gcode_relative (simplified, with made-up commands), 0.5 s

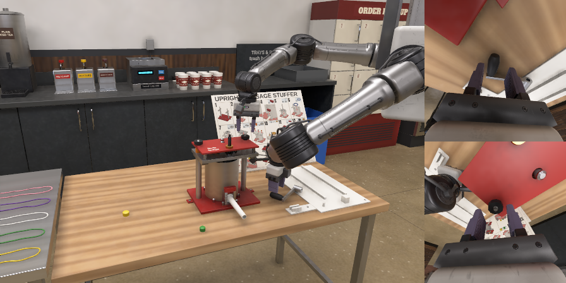R 536 128 279, 1 -1 -100, 97 25 0, 42. L 403 119 56, 3 -9 -100, -21 -97 8, 42. Base. Camera 160 1262 631, 39 -86 -33, -91 -42 1

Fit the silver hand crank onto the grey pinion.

T2 G91 G1 X-6.3 Y2.8 Z-0.9 A-0.5 B0.1 C0.0 S31.8
